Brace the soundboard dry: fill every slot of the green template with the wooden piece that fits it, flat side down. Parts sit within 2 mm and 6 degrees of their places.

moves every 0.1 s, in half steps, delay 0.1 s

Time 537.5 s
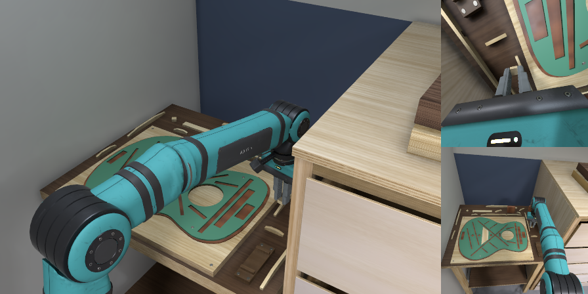C534 R527696488501600500431500572015

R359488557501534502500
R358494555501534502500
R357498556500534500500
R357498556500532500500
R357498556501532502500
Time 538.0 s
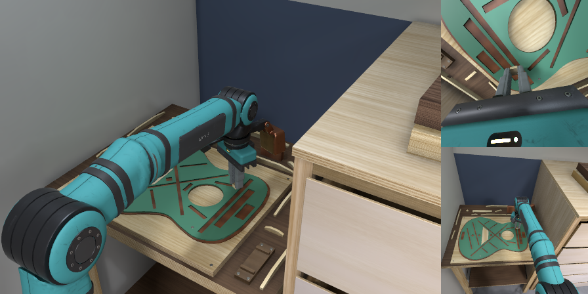C534 R501694499500600500449500586015

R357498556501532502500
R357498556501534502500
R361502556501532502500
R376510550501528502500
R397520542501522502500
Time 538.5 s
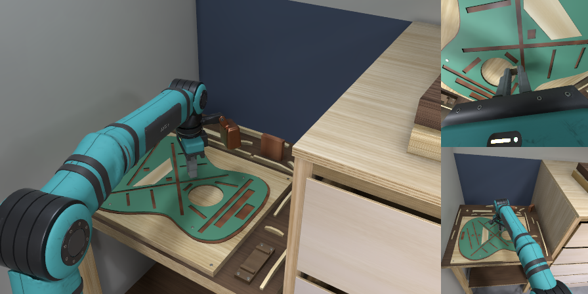C534 R471694511501600500470500596015

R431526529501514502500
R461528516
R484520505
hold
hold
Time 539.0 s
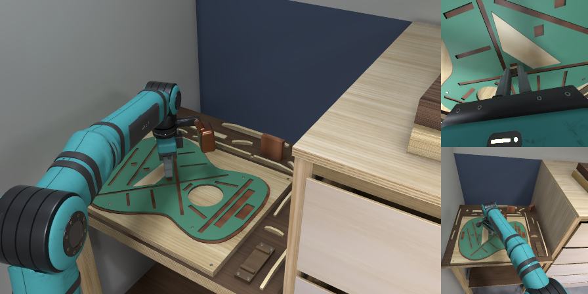C534 R457699517500600500480500598015

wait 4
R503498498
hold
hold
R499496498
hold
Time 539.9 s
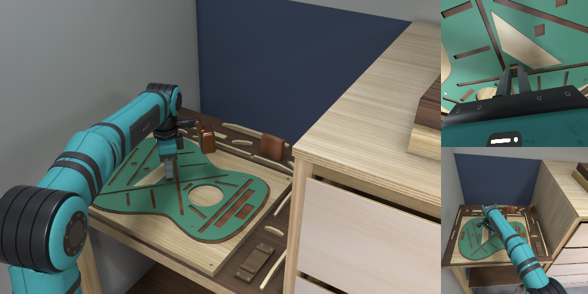C534 R457700517500600500480500598015

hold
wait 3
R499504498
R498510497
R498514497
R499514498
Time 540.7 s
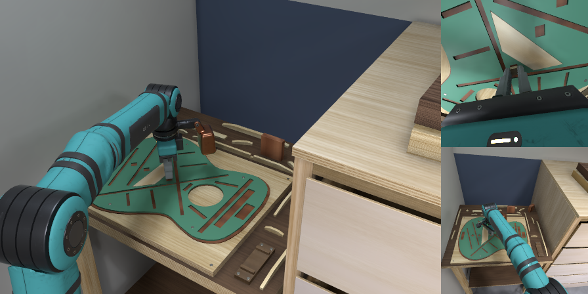C534 R457701517500600500480500598015

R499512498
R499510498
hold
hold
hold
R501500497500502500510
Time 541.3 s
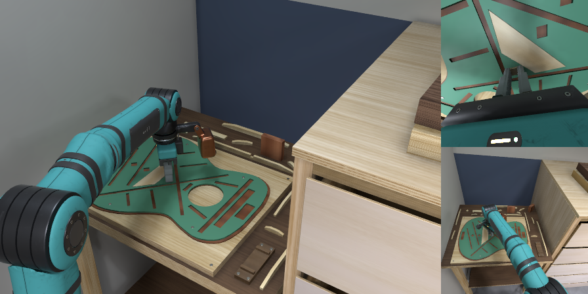C534 R457703517500600500480500598015

R501500497500502500508
hold
hold
hold
hold
hold
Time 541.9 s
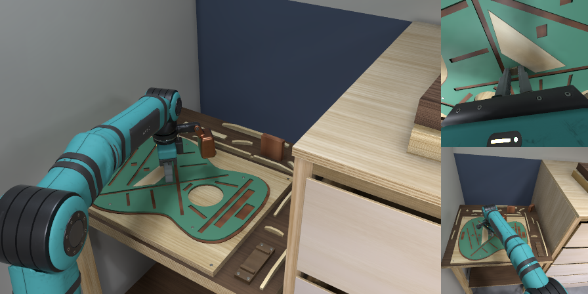C534 R457703517500600500481500598023

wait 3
R500482500
R505466501500498500500
R527438510500496500500
R553420520500492500500
R586418536500486500500
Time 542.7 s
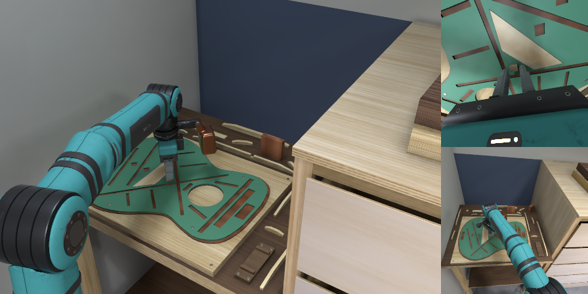C534 R459697518500600500480500598023

R612430545500480500507
R630452551500476500500
R641470554500474500500
R645484557499474498500
R646492558501472497500
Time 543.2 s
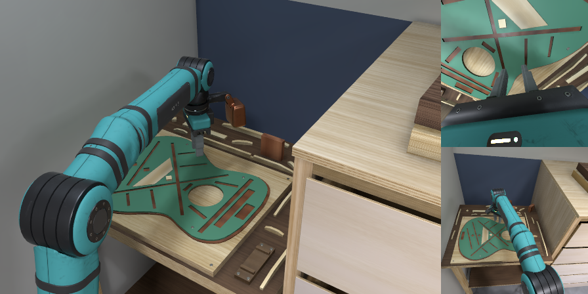C534 R483686528499600500465500594030

R646498558501472497500
R645498557502472499500
R645498557500474500500
R645500557500474500500
R644504559500474500500
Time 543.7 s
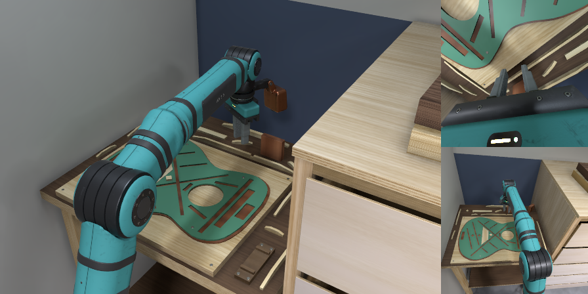C534 R511685539500600500449500586030

R643510558501474497500
R640524557501474497500
R631538553501474497500
R610556545500480500500
R582564533500486500500
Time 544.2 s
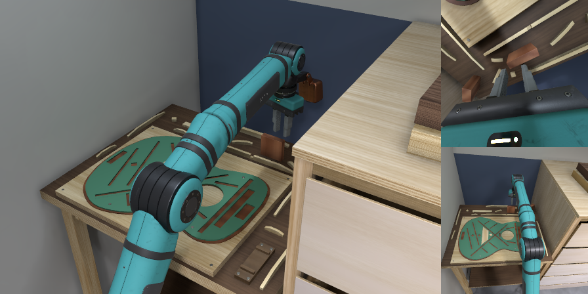C534 R541688551500600500433500575030

R549558520
R523544507
R505524501
hold
hold
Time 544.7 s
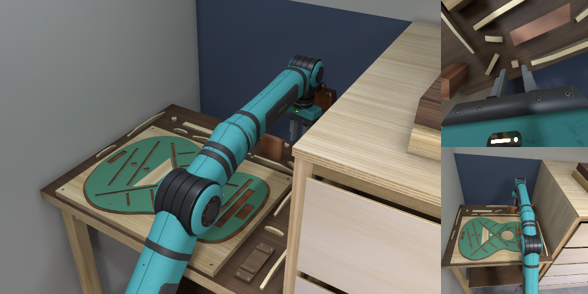C534 R553700556500600500429500570030

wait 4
R495496499
hold
hold
R497496499
hold
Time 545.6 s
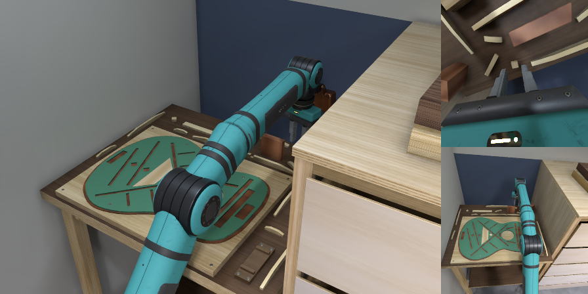C534 R552700556500600500429500570030

hold
R497510499
R497524499
R497534499
R498536497
R498526497
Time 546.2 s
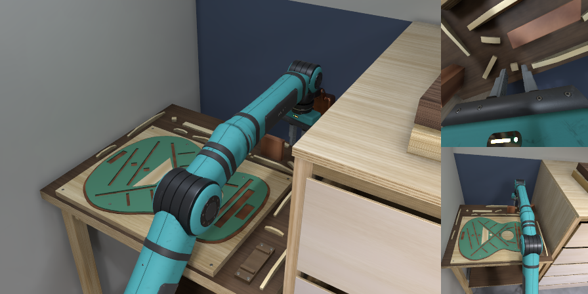C534 R552705556500600500429500570030

R498518497
R497508499
hold
hold
hold
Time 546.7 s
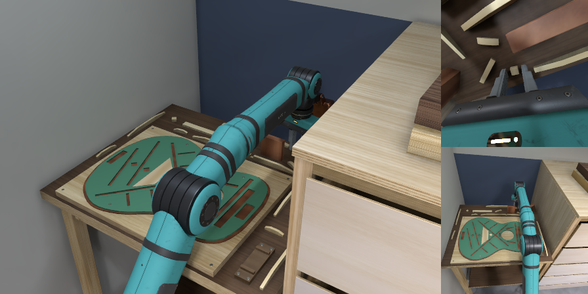C534 R552708556500600500429500570030

R499496498500500500470
hold
hold
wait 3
R496482498
R496464498
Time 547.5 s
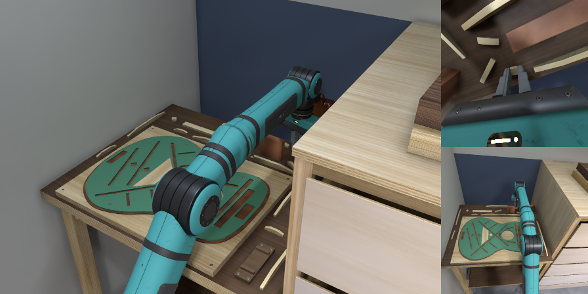C534 R552708556500600500429500570015

R497426499
R495398499
R478384494
R453390488500504500500
R412422477500510500500
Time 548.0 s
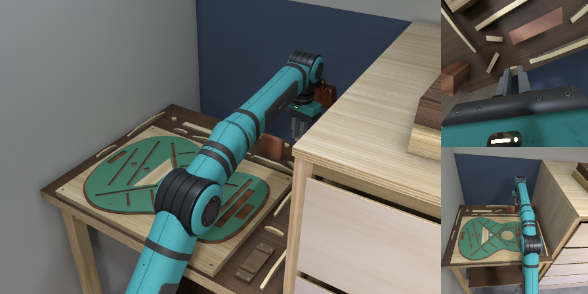C534 R552694556500600500429500570015

R378456470500518500500
R354482460500522500500
R347494460500524500500
R346498458500524500500
R347498460500524500500
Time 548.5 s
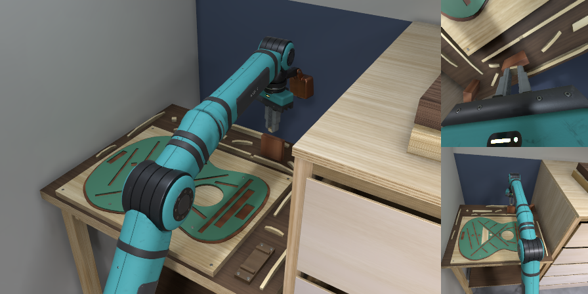C534 R528684550500600500438500578015

R345496461500524500500
R345496461500524500500
R344498459500524500500
R344498459501524502500
R346496458501524502500
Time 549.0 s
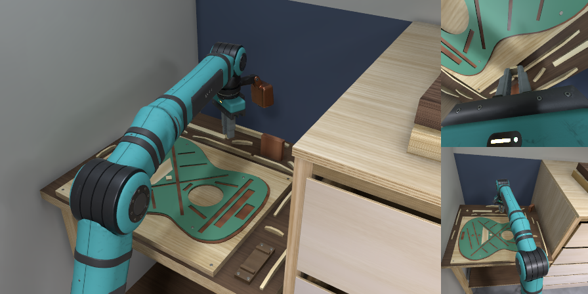C534 R496684542501600500453501588015

R347498460501524502500
R347502460500524500500
R348508462500522500500
R349522461498522501500
R358536463499522503500
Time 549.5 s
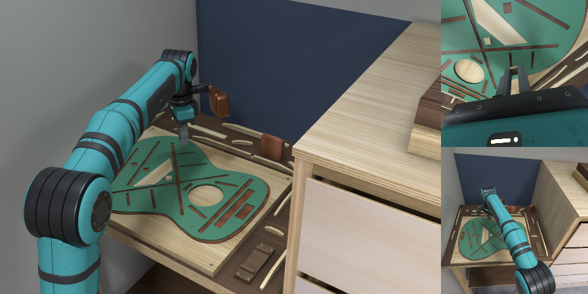C534 R464685534501600500469500595015

R382554469499518503500
R411562475501512502500
R447560485
R474546492
R491526496
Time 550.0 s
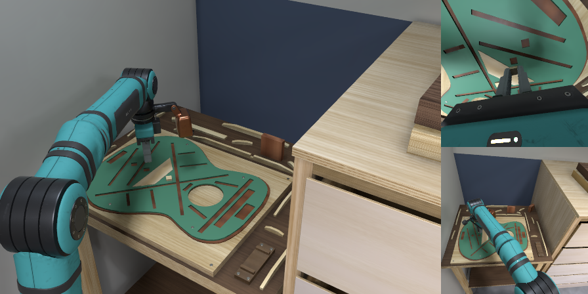C534 R441696529500600500480500598015

hold
hold
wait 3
R501498497
R502498496
hold
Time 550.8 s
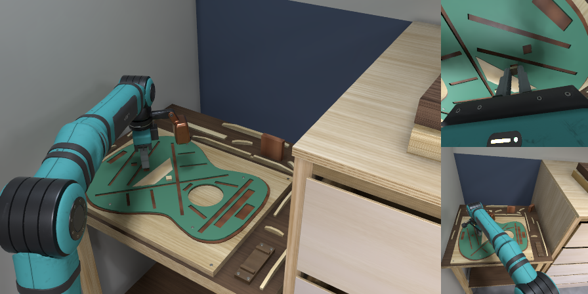C534 R439700528500600500480500598015

R503498498
hold
hold
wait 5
R499502498
R498508497
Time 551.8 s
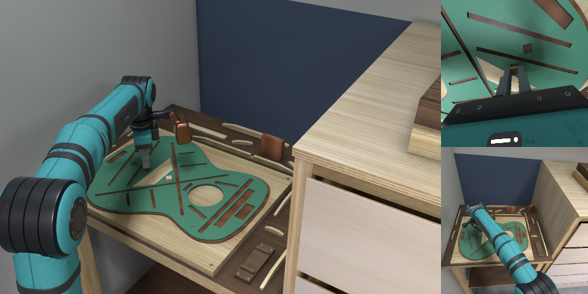C534 R440700528500600500480500598015

R498514497
R499514498
R500512500
R500508500
R501506497
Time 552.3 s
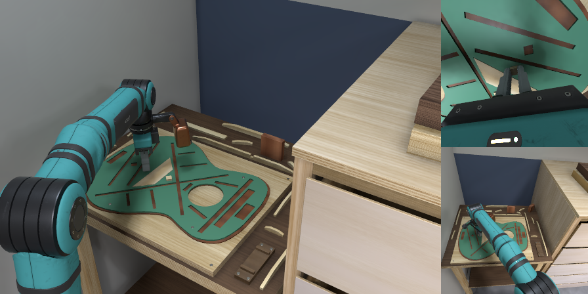C534 R439702528500600500480500598015

hold
hold
R501500497500500500510
R501500497500500500508
hold
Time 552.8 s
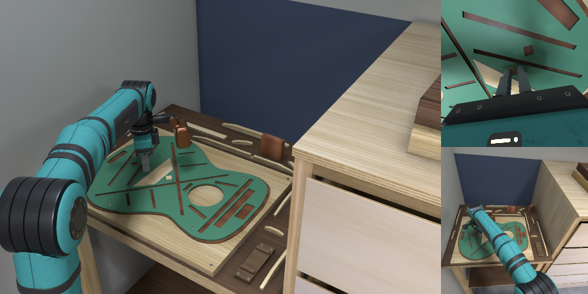C534 R440703528500600500480500598016

hold
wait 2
R499484498
R500470504
R505456532500502500500
R512452567502504499500
